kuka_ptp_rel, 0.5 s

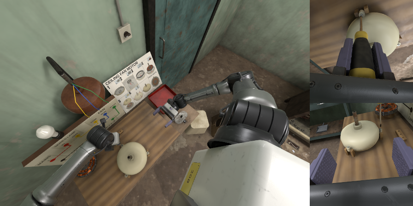R joints -17 62 -33 106 -20 46 -133, 277 -253 1000, 26 96 -9, 96 -26 0, 94. L joints 71 17 -101 102 -112 78 43, 420 -2 1027, 0 0 -100, -71 -70 0, 29. Torso joints 546. Base. Camera 193 -52 1674, 23 -37 -90, -85 -53 0

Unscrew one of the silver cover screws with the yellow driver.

R: PTP_REL {A1 -0.01, A2 0.05, A3 0.03, A4 0.06, A5 0.03, A6 -0.03, A7 0.02}
L: PTP_REL {A1 5.95, A2 -1.42, A3 -7.07, A4 0.30, A5 3.92, A6 -6.19, A7 -59.69}
L: GRIP(0.0)
